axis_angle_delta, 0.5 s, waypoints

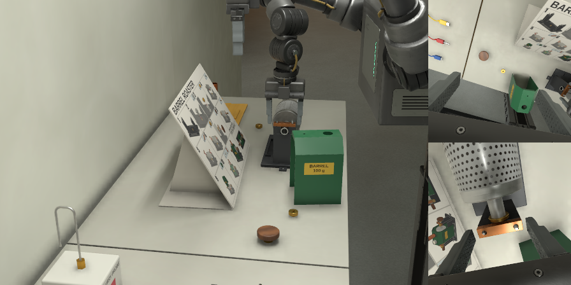R 358 -49 150, 0 0 -100, -99 12 0, 75. L 474 306 458, 0 0 -100, 0 -100 0, 110. Base. Camera 422 1604 754, 8 -92 -38, -100 -8 -3

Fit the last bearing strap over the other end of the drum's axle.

right position: -0.1 0.0 5.8; rotation: 0.07 -0.96 0.26 0.1
left position: 0.0 0.0 0.0
